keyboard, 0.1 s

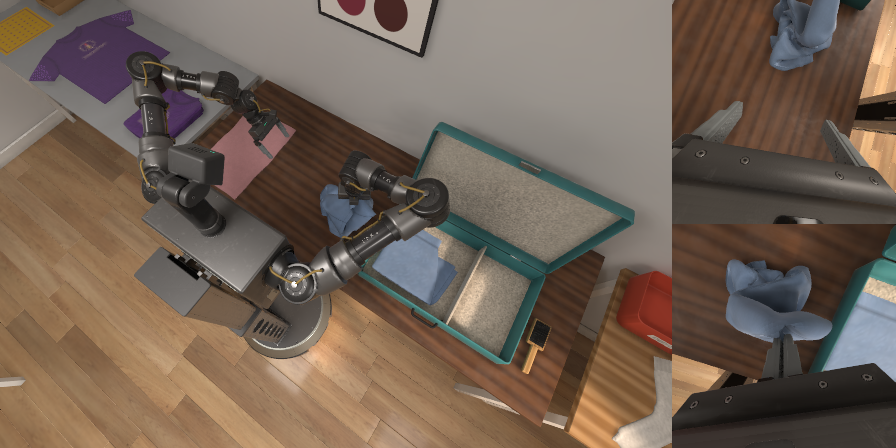R 38 1027 541, 1 99 17, 100 0 -5, 2. L -264 1004 783, 44 86 -25, -48 -1 -88, 110. Base. Camera 1261, -3 92 40, 100 3 0

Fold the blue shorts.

R> a2 r7 w4 i1 q1 l1 x2 L> a4 r2 w1 l1
